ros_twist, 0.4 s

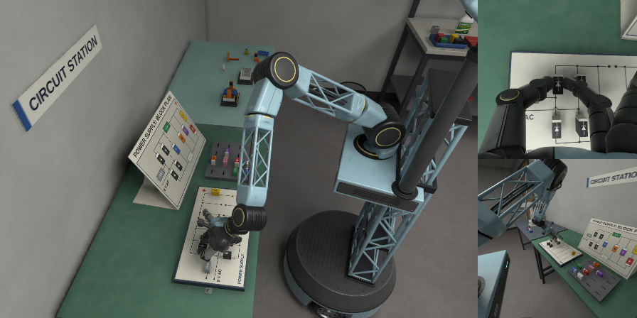R 563 578 69, 57 6 -82, 19 -98 6, 11, tips 0 -17 175, 30 125 157, 0 17 177, -30 125 157. Camera 243 1141 1127, 23 -68 -70, -94 -35 2

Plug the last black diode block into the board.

twist: {linear: {x: 0.010, y: 0.003, z: -0.049}, angular: {x: 0.00, y: -0.01, z: 0.00}}
gripper: {position: 0.000}
thumb: {thumb_x: 0.000, thumb_y: 0.000, thumb_z: 0.000}
index: {index_x: 0.000, index_y: 0.000, index_z: 0.000}
middle: {middle_x: 0.000, middle_y: 0.000, middle_z: 0.000}
ring: {ring_x: 0.000, ring_y: 0.000, ring_z: 0.000}
